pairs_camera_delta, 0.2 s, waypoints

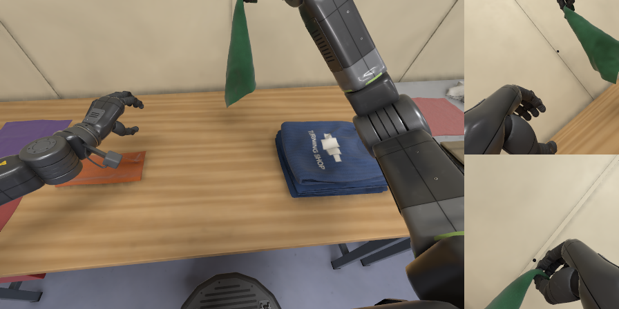R 38 -389 488, -18 -3 98, -23 -97 -7, 0, tips 16 47 121, 21 60 126, 4 58 124, -13 54 122, -28 56 109. L -265 -103 546, 17 -8 98, -18 98 11, 50, tips 15 -15 124, 21 -79 126, 4 -79 126, -13 -79 122, -27 -81 110. Base. Head -6 49. Camera 1388, 0 -63 -77

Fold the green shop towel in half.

R: position x=-1 y=+0 z=+0 rotation rx=+0.0 ry=+0.1 rz=+0.0 thumb thumb_x=+2 thumb_y=+13 thumb_z=-6 index index_x=-1 index_y=-13 index_z=-4 middle middle_x=+0 middle_y=-4 middle_z=-2 ring ring_x=+0 ring_y=+0 ring_z=+0 little little_x=+0 little_y=+0 little_z=+0 | L: position x=-1 y=+0 z=+0 rotation rx=+0.0 ry=+0.1 rz=+0.0 grip=-1 thumb thumb_x=+0 thumb_y=+0 thumb_z=+0 index index_x=+0 index_y=+0 index_z=+0 middle middle_x=+0 middle_y=+0 middle_z=+0 ring ring_x=+0 ring_y=+0 ring_z=+0 little little_x=+0 little_y=+1 little_z=+0 | base forward=-12 left=+57 turn_left=+0.0
